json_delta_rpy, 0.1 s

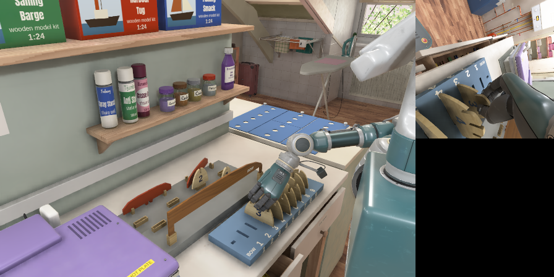R 352 -279 87, 48 -5 -88, -2 100 -7, 5, tips 16 37 124, 21 59 127, 4 55 125, -13 51 122, -28 62 109. Base. Camera 146 503 686, 41 -81 -42, -89 -45 0

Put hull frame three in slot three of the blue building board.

{"arm": {"position": {"x": 0.1, "y": 0.3, "z": 17.5}, "grip": 0.19, "thumb": {"thumb_x": -1.0, "thumb_y": -7.1, "thumb_z": 0.0}, "index": {"index_x": 0.0, "index_y": 6.5, "index_z": -1.0}, "middle": {"middle_x": 0.0, "middle_y": 6.6, "middle_z": -0.1}, "ring": {"ring_x": 0.0, "ring_y": 9.7, "ring_z": -0.1}, "little": {"little_x": -0.1, "little_y": 5.0, "little_z": 0.0}}}
